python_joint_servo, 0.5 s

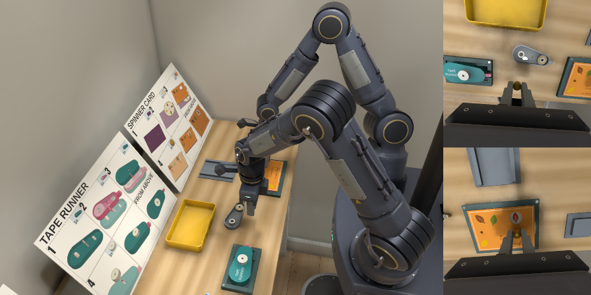R joints -14 35 -21 115 -16 31 10, 412 -224 48, 0 -1 -100, 0 -100 1, 17. L joints -32 41 -8 107 -20 43 42, 411 39 91, 0 0 -100, 0 -100 0, 17. Torso joints 512. Base. Camera 257 795 955, 23 -74 -63, -97 -25 -5
right.servo_j([-0.251, 0.619, -0.374, 2.002, -0.272, 0.549, 0.176])
right.gripper.move(0.017)
left.servo_j([-0.561, 0.716, -0.136, 1.862, -0.341, 0.750, 0.727])
left.gripper.move(0.017)
torso.move(0.512)
base.move(0.000, 0.000, 0.000)

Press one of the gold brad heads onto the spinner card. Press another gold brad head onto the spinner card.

right.servo_j([-0.245, 0.635, -0.373, 2.004, -0.271, 0.531, 0.176])
right.gripper.move(0.000)
left.gripper.move(0.000)
